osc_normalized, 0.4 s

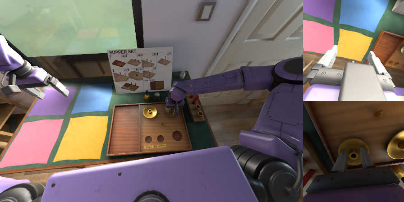R 397 -180 41, 0 0 -100, 7 100 0, 40. L 440 387 265, 0 0 -100, 0 -100 0, 94. Base. Head -8 58. Camera 118 -9 630, 53 -7 -85, -14 -99 0

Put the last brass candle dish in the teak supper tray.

[0.000, 0.001, 0.103, 0.000, 0.000, 0.000, -0.04, 0.000, 0.000, 0.000, 0.000, 0.000, 0.000, -1.00, 0.000, 0.000, 0.000, 0.000, 0.000]
